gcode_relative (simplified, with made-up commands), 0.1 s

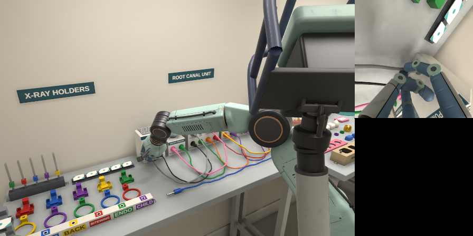R 634 280 45, 60 -1 -80, 80 -1 60, 29, tips 0 27 98, 7 -17 135, -11 -19 137. Base. Camera -197 583 553, 83 -44 -36, -47 -88 -2

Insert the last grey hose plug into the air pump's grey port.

G91 G1 X-1.5 Y0.2 Z-0.1 A-0.1 B-0.1 C-0.1 S13.8
